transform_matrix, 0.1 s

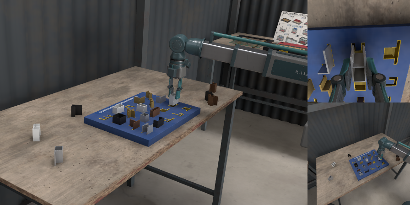R 702 165 927, 0 0 -100, -100 2 0, 21. Base. Camera -9 1518 1465, 48 -80 -36, -84 -54 6
matrix: -0.015 -1.000 -0.005 0.702 -1.000 0.015 0.000 0.165 0.000 0.005 -1.000 0.927; gripper: 0.021
base: 0.000 0.000 0.000

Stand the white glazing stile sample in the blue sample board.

matrix: -0.015 -1.000 -0.004 0.702 -1.000 0.015 0.001 0.165 -0.001 0.004 -1.000 0.925; gripper: 0.000
